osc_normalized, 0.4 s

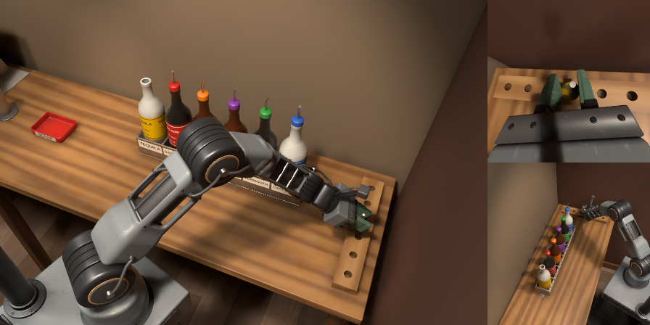R 585 -319 922, 39 -75 -54, -89 -46 0, 28. Camera -84 -461 1844, 52 40 -76, 62 -78 1

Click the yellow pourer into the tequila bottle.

[-0.083, 0.457, 0.304, 0.011, 0.004, 0.050, 0.67]
